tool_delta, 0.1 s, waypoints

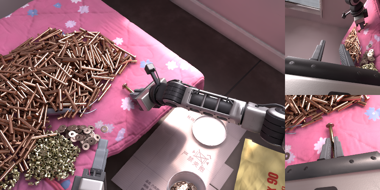R 9 947 640, -53 70 48, 67 0 75, 10. L -67 733 338, 15 0 99, -4 100 1, 40. Camera 972, 3 83 56, 100 -3 0

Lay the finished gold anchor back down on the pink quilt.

R495500506500500500491 L500500501499500499500
